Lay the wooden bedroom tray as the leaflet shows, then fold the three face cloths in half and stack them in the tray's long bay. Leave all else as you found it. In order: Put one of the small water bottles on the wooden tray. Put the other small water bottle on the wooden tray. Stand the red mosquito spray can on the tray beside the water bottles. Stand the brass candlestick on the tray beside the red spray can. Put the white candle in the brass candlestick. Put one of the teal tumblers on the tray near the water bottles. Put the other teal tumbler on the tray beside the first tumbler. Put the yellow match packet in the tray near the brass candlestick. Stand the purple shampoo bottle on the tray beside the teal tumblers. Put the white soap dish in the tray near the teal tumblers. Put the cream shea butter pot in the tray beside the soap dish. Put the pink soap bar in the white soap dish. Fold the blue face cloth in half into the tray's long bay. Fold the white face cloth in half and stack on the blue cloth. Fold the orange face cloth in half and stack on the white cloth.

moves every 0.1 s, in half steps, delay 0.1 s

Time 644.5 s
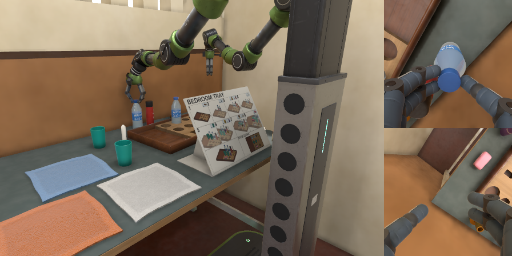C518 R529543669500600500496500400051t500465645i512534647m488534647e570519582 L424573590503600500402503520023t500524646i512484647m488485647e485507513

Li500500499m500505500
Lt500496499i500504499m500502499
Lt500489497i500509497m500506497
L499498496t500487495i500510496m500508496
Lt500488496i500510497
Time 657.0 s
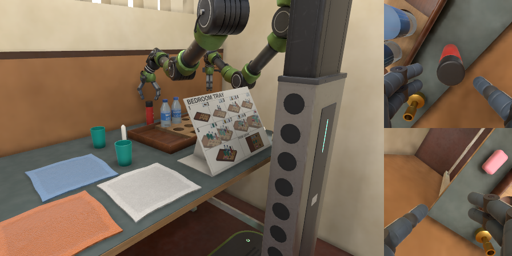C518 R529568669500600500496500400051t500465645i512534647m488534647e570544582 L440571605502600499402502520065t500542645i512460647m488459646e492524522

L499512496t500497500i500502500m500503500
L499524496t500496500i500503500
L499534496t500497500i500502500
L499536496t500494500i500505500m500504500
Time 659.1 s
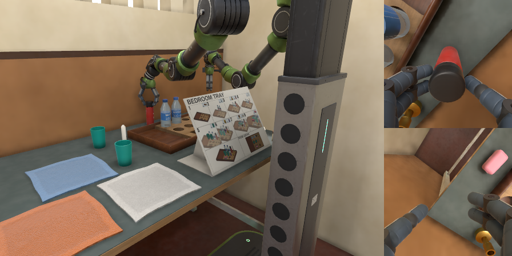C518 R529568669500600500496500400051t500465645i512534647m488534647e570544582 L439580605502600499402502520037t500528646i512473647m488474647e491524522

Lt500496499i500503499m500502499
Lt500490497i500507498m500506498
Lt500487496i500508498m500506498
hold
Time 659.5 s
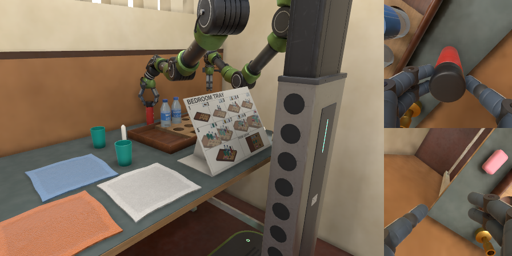C518 R529568669500600500496500400051t500465645i512534647m488534647e570544582 L439580605502600499402502520036t500527645i512474646m488474646e491524522

Lt500489497i500508498m500507498
Lm500508498
Li500509498
hold
Lt500489497m500509498
Li500510498
Lt500488497
L500494497
L500482497
L502464496
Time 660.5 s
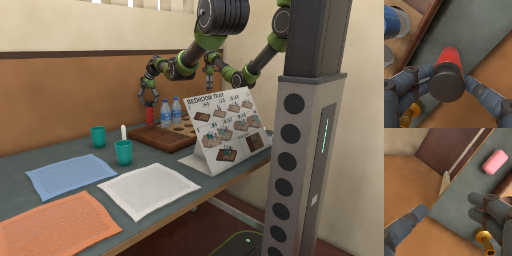C518 R529568669500600500496500400051t500465645i512534647m488534647e570544582 L439580605502600499402502520035t500526645i512474647m488474646e491524522

L502440496
L505424496
L513420503t500488497i500511497m500510498
L525428508t500486496i500512496m500511497
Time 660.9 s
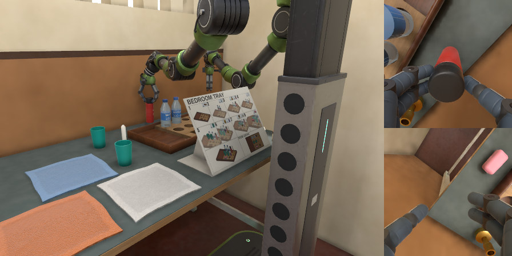C518 R529568669500600500496500400051t500465645i512534647m488534647e570544582 L439572605502600500402502520035t500526645i512474647m488474646e491523523

L541446518i500513496m500512497
L556462527
L571476535
L579488539
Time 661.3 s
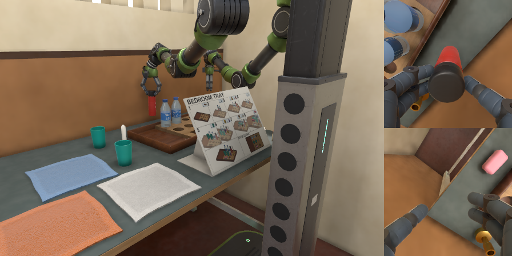C518 R529568669500600500496500400051t500465645i512534647m488534647e570544582 L447563609502600500402502520035t500526645i512474646m488475646e495520526

L584494542
L584496542
L587498542
L586498538
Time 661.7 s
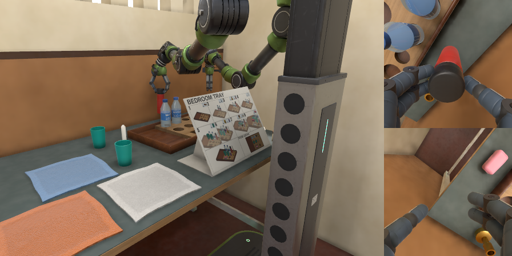C518 R529568669500600500496500400051t500465645i512534647m488534647e570544582 L458563615502600499402502520035t500526645i512474646m488475646e501516530

L588498531
L588500521500496500500
L588500505502490499500
L588500490502484499500
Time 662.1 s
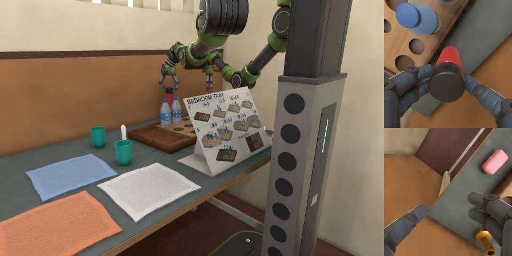C518 R529568669500600500496500400051t500465645i512534647m488534647e570544582 L471563621502600499402502519035t500526645i512474646m488475646e507513533

L588504474502480499500
L584506467499478498500
L576518463499480498500
L566528466499484498500
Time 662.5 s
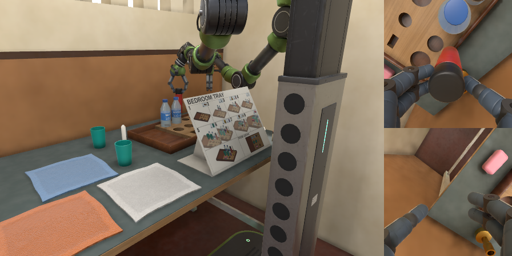C518 R529568669500600500496500400051t500465645i512534647m488534647e570544582 L484564618503600500400503509035t500526645i512474646m488475646e514521531

L545538473
L529538481
L513528487
hold
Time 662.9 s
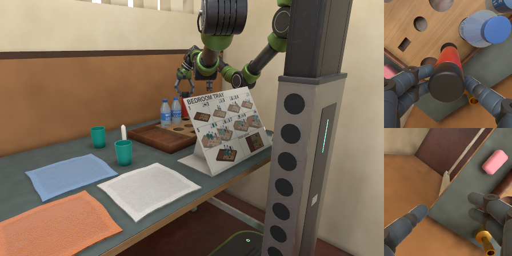C518 R529568669500600500496500400051t500465645i512534647m488534647e570544582 L492570614503600500400503504035t500526645i512474646m488475646e517526528

hold
hold
hold
L500498497
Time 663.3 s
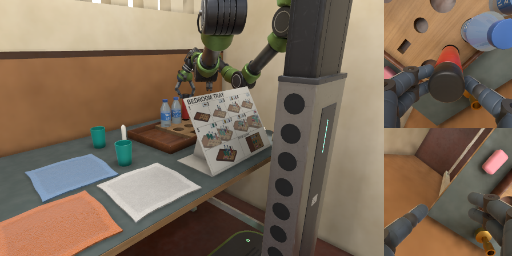C518 R529568669500600500496500400051t500465645i512534647m488534647e570544582 L492571614503600500400503504035t500526645i512474646m488475646e517526528

L500502497
L499506498
L497508497
L497510497
L499510496
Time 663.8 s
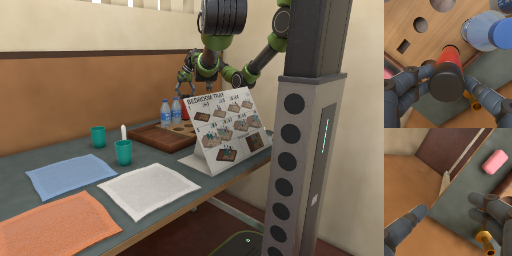C518 R529568669500600500496500400051t500465645i512534647m488534647e570544582 L492573614503600500400503504035t500526645i512474646m488475646e517526528

L499510496
L500510497
L500510497
L502510496
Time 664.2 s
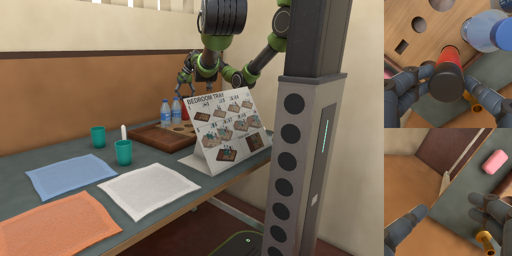C518 R529568669500600500496500400051t500465645i512534647m488534647e570544582 L491575614503600500400503504035t500526645i512474646m488475646e517526528

L502510496
L501510494
L499510496
L499510496
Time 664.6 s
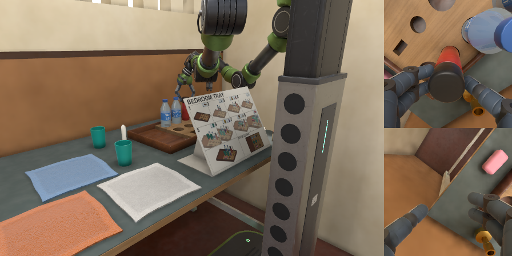C518 R529568669500600500496500400051t500465645i512534647m488534647e570544582 L491577614503600500400503504035t500526645i512474646m488475646e517527527

L500510497
L500510497
L500508497
L501496494
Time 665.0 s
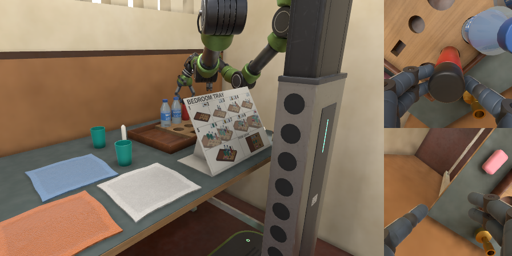C518 R529568669500600500496500400051t500465645i512534647m488534647e570544582 L491578614503600500400503504035t500526645i512474646m488475646e517527528

L501496494
hold
hold
hold
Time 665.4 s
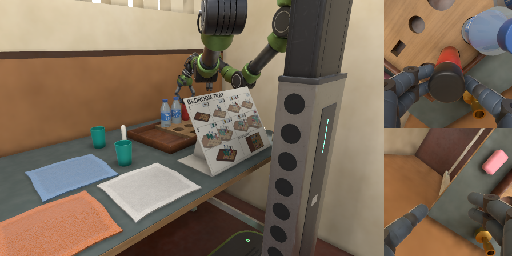C518 R529568669500600500496500400051t500465645i512534647m488534647e570544582 L491578614503600500400503504035t500526645i512474646m488475646e517527527

hold
L500498497t500491498i500508498m500508498
L500498497t500498500i500502500m500502500
Lt500501500i500499500m500499500
Lt500502500i500498500m500497500
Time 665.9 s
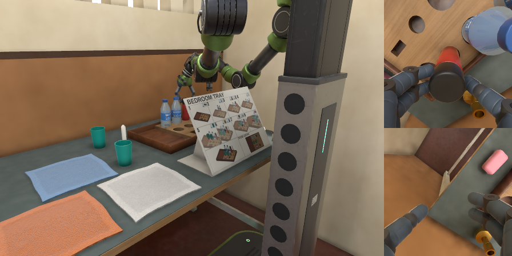C518 R529568669500600500496500400051t500465645i512534647m488534647e570544582 L491578614503600500400503504038t500528645i512473647m488474647e517527527

Lt500503500i500496500m500496500
Lt500505500i500494500m500494500
Lt500510500i500490500m500491500
Lt500508500i500492500m500492500
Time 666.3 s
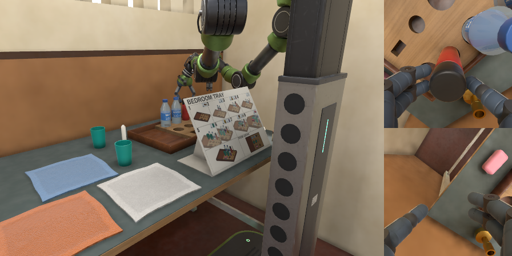C518 R529568669500600500496500400051t500465645i512534647m488534647e570544582 L491578614503600500400503504048t500533645i512468647m488468647e517527527

hold
hold
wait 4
L500494497
L500486497
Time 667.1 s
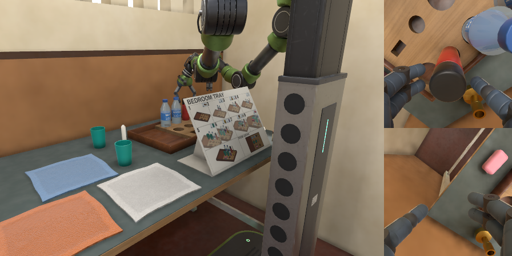C518 R529568669500600500496500400051t500465645i512534647m488534647e570544582 L491578614503600500400503504058t500538645i512463647m488463646e517527527

L499474496
L501456494
L499442496
L499430498
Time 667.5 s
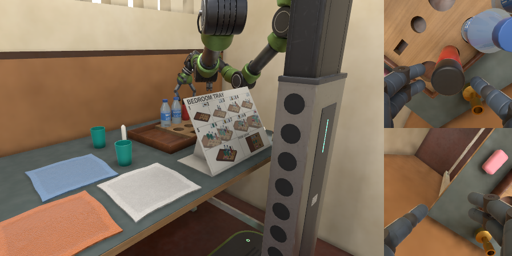C518 R529568669500600500496500400051t500465645i512534647m488534647e570544582 L491572614503600500400503504058t500538645i512463647m488463646e517526528

L498432501
L500450500
hold
hold
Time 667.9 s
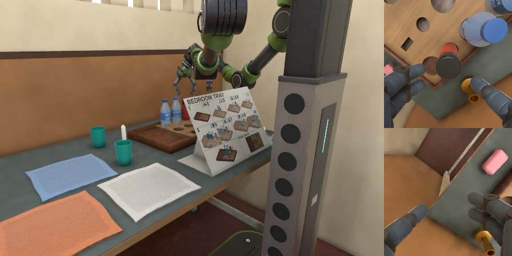C518 R529568669500600500496500400051t500465645i512534647m488534647e570544582 L491565615503600500400503504058t500538645i512463647m488463646e517524529

hold
hold
L481476493t500498500i500502500m500502500
L459458488500498500500
L428454476501496502500t500492499i500506499m500506499
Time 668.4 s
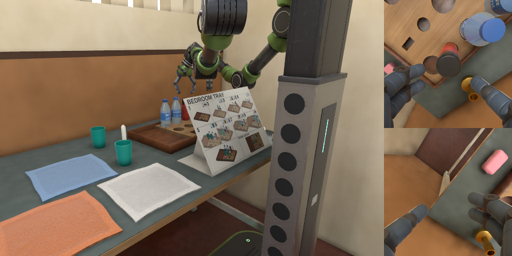C518 R530568669500600500496500400051t500465645i512534647m488534647e570544582 L489562614503600500400503504056t500537645i512464647m488464647e516523529

L407468466t500498500i500502500m500502500
L389484457500494503500t500493499i500506499m500506499
L379492452500494503500t500502501i500499501m500499501
L374496451500494503500
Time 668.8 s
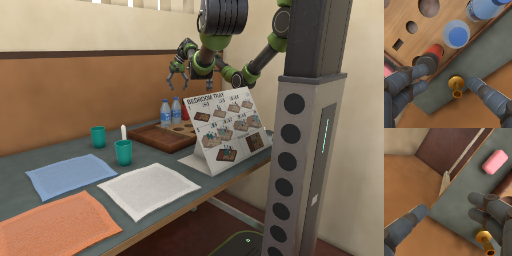C518 R529568669500600500496500400051t500465645i512534647m488534647e570544582 L474558609502600500400502501046t500532645i512468646m488468646e508525527

R497498497 L373496450500494503500
R484500490 L374498449500494503500i500499500m500499500
R465502480 L376500447500494503500t500496500i500505500m500505500
R438506466 L377502443500494503500t500496499i500504499m500503499
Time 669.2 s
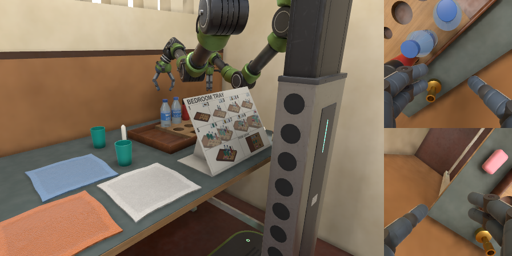C518 R528568669500600500496500400051t500465645i512534647m488534647e569544582 L457558603501600500400501498051t500535646i512466647m488466647e499526524

R417508457 L381504438501494502500t500497500i500503500m500503500
R402510451498500501500 L386506428501494502500t500496499i500503499m500503499
R397512448 L391510419501494502500t500491498i500507499m500507499
R396512446497500500500 L396512412501494502500t500498500i500502500m500502500
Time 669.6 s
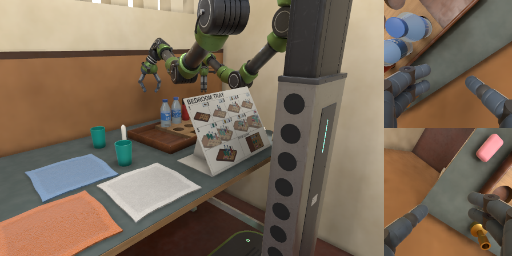C518 R514570662500600499496499400051t500465645i512534647m488534647e563543579 L437559593500600500400500495040t500529645i512471646m488471646e491529519

R396512446 L399514407500494500500t500501501i500500501m500500501
R396512446 L401514408500492500500
R396512446498498501500 L399516407i500498500
R396514446 L401514408498492501500t500501500m500499500
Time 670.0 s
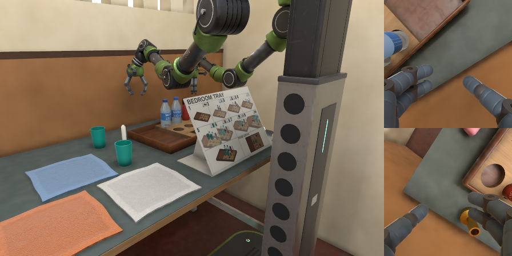C518 R498572654501600498496498400051t500465645i512534647m488534647e555539577 L421562579501600500400501491040t500529646i512472647m488472647e484533511

R397512448 L402516407
R402518451498500501500 L402516407498494501500
R410524455 L403514409501494502500
R422546463 L416512421501494502500
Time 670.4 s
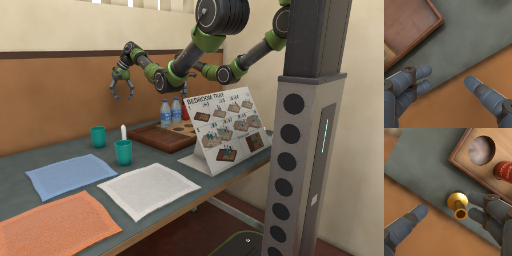C518 R483575647500600497497497400051t500465645i512534647m488534647e547533574 L406564565500600500401500488041t500530646i512471646m488471647e477535505

R435564471 L436508439
R452568480 L462506461500496500500
R469560487
R484540493
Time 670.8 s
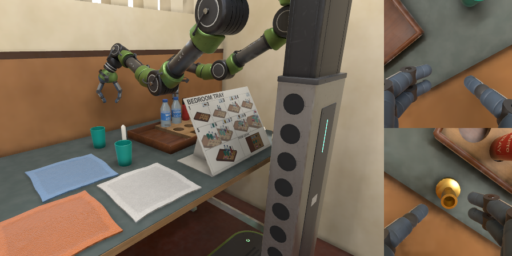C518 R473585643500600497497497400051t500465645i512534647m488534647e541528574 L398566558500600500401501486042t500530646i512471646m488471647e473535501

hold
hold
R503500497
hold
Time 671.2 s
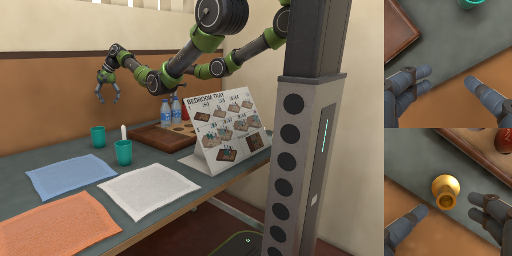C518 R472587643500600497497497400051t500465645i512534647m488534647e540527574 L397566557500600500401500485042t500530646i512471646m488471647e473535501

L502498499
hold
hold
R504498499 L503496500
R507498499
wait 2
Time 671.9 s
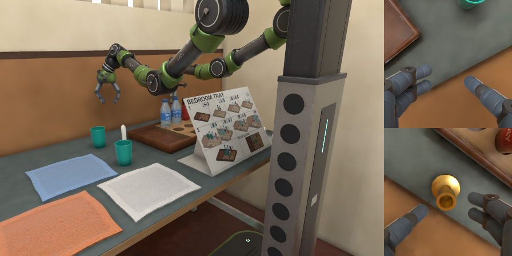C518 R473588643500600497497497400051t500465645i512534647m488534647e541527574 L397566558500600500401500485042t500530646i512471646m488471647e473535501

R504496499
L502498499
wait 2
R503508497t500502500i500499500m500499500
R503520497t500507499i500494499m500494499
R503528497t500502500i500498500m500498500
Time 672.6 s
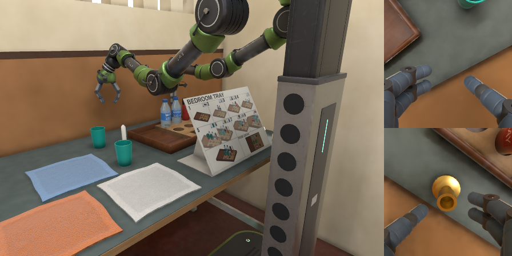C518 R473589643500600497497497400048t500467645i512532646m488532646e541527574 L397566558500600500401500485042t500530646i512471646m488471647e473535501

R503530497t500508499i500493499m500493499
R502526499t500498501i500501501m500501501
R503522497i500501500
R503516497
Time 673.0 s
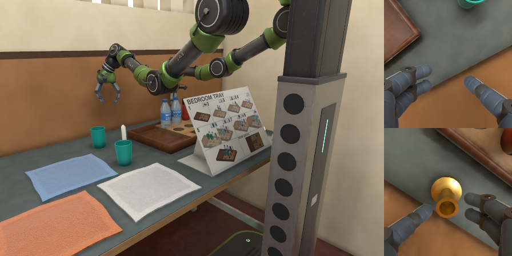C518 R473593644500600497497497400042t500471645i512529646m488529646e540526574 L397566558500600500401500485042t500530646i512471646m488471647e473535501

R503510497i500501500m500501500
R503506497
hold
hold
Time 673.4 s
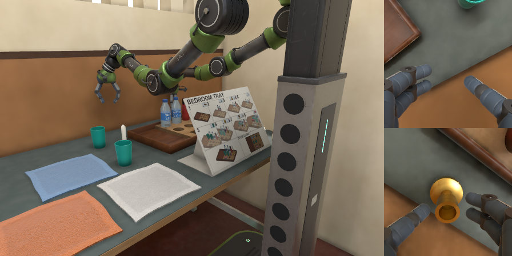C518 R472595644500600497497497400046t500468646i512531646m488531647e540525574 L397566558500600500401500485042t500530646i512471646m488471647e473535501

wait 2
Rt500505500i500495500m500495500
hold
Rt500505500i500495500m500495500
Rt500505500i500495500m500495500
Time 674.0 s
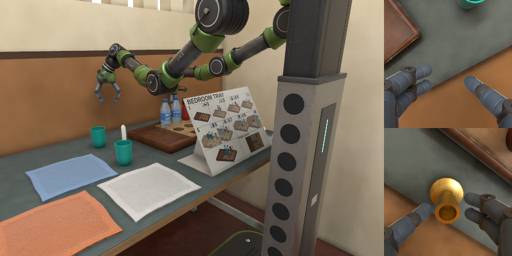C518 R472595644500600497497497400038t500472646i512527646m488527647e540525574 L397566558500600500401500485042t500530646i512471646m488471647e473535501

Rt500505500i500495500m500495500
Rt500505500i500495500m500495500
Rt500505500i500495500m500495500
Rt500505500i500495500m500495500
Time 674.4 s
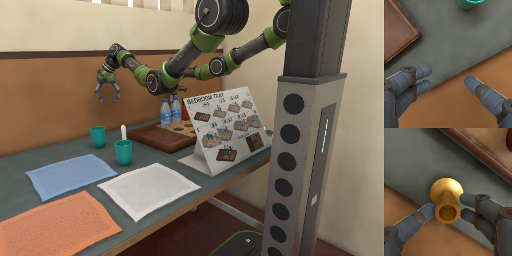C518 R472595644500600497497497400027t500477646i512521646m488521647e540525574 L397566558500600500401500485042t500530646i512471646m488471647e473535501

Rt500501500i500495500m500495500
Ri500495500m500495500
Ri500501500m500495500
Ri500501500m500494500
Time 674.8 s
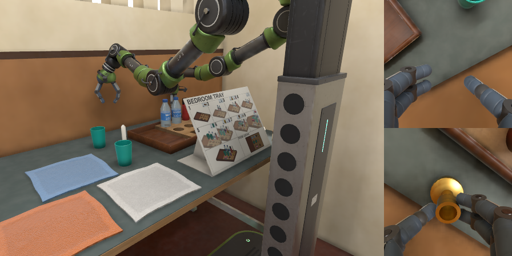C518 R472595644500600497497497400023t500478646i512518647m488517647e540525574 L397566558500600500401500485042t500530646i512471646m488471647e473535501

Rt500506498i500496499m500497499
Rt500512496i500491497m500494497
Rt500512496m500494497
Rt500510497i500493498
R505496496t500511496i500492497m500493497
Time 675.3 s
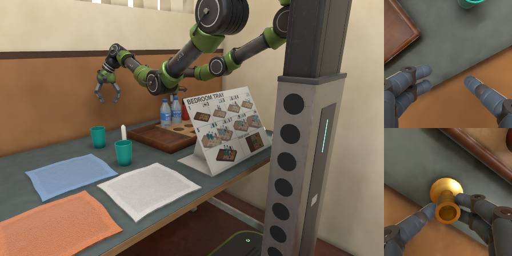C518 R472595644500600497497497400020t500479645i512518647m488515647e540525574 L397566558500600500401500485042t500530646i512471646m488471647e473535501

Rt500513496i500491497m500491497
Ri500490497
hold
Rm500490496
Rt500513495i500489496
hold
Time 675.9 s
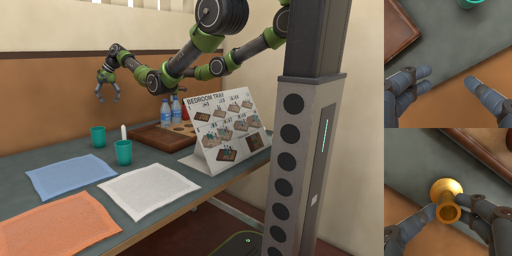C518 R472595644500600497497497400020t500480645i512518647m488515646e540526574 L397566558500600500401500485042t500530646i512471646m488471647e473535501

Ri500488496
Rt500514495m500489496
hold
hold
R505496496i500487496
Rt500515494i500487495m500488495
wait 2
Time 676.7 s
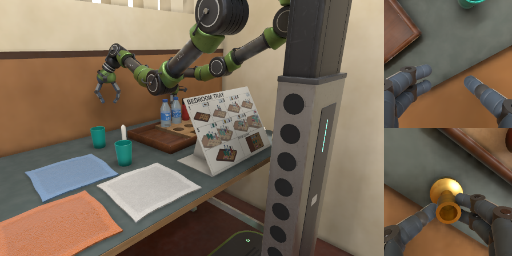C518 R473595643500600497497497400019t500480645i512517646m488515646e540526574 L397566558500600500401500485042t500530646i512471646m488471647e473535501

Rt500516494i500486495m500487495
R505490496e494480505 L502492499e497488503
R505480496e494470505 L502480499e497478503
R505464496e494454505 L502466499e497464503
R503448497e494440505 L503450497e497450503
R505432496e497434505 L503438497e498438504
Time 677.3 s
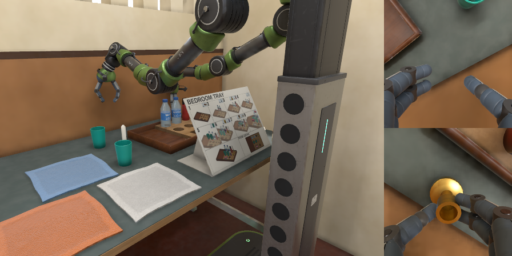C518 R472591643500600497497497400019t500480645i512517647m488515646e540522574 L397562558500600500401500485042t500530646i512471646m488471647e473531501

R505420496e498432504 L503424497e497430505
R505420496e498428504 L503424497e497428505
R505422496e497426505 L502424499e497428505
R503428497e495424507 L502430499e497430505
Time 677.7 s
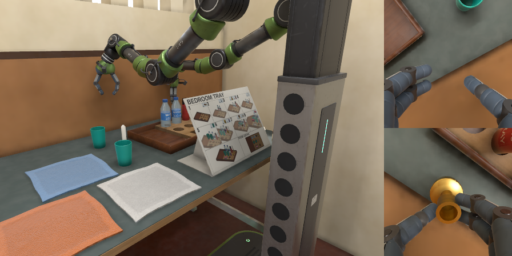C518 R473581643500600497497497400019t500480645i512517647m488515646e540513574 L397552558500600500401500485042t500530646i512471646m488471647e473521501

R503432497e495426507 L502434499e497432505
R503438497e495426507 L503440497e497434503
R505436496e495426507 L503438497e497434503
R505434496e495424507 L503438497e497434503
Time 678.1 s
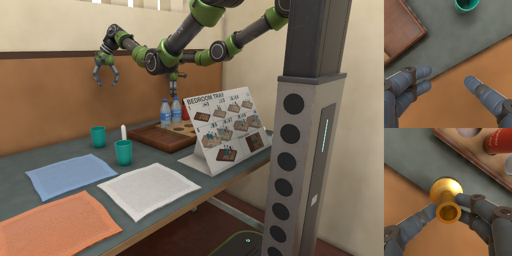C518 R472572643500600497497497400019t500480645i512517646m488515646e540504574 L397542558500600500401500485042t500530646i512471646m488471647e473512501

R505432496e495424507 L502434499e498432504
R505432496e495424507 L503434497e498432504
R506432498e495424507 L503434497e498430504
R504432499e495422507 L503434497e498430504
